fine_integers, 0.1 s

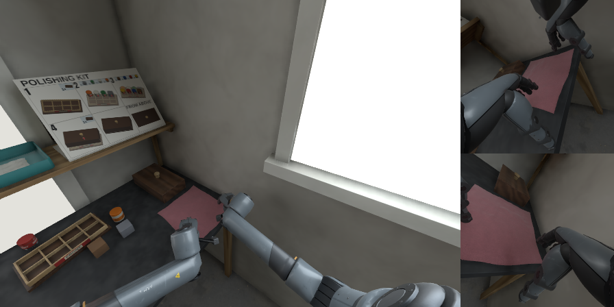R 638 -251 56, 15 -3 -99, 99 -3 15, 96, tips 17 -13 122, 29 105 124, 6 107 125, -18 107 121. L 567 -78 60, 11 2 -99, -97 21 -10, 96, tips 16 13 122, 29 -106 123, 6 -107 125, -18 -107 121. Base. Head -25 32. Camera 131 -38 720, 77 -36 -53, -42 -91 0
63792,-25093,5566,21615,20988,1292,9600,1680,-1298,12166,2891,10458,12398,560,10691,12469,-1803,10740,12061,56706,-7772,5989,-19179,23642,-836,9600,1648,1324,12170,2908,-10619,12339,560,-10731,12484,-1799,-10695,12089,0,0,0,-4376,5593

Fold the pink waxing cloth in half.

63809,-25099,3547,21609,20978,1320,9600,1689,-1313,12162,2940,10643,12384,560,10638,12454,-1775,10746,12057,56723,-7782,3972,-19181,23640,-872,9600,1658,1332,12198,2949,-10630,12366,560,-10717,12491,-1822,-10667,12068,0,0,2,-4376,5593
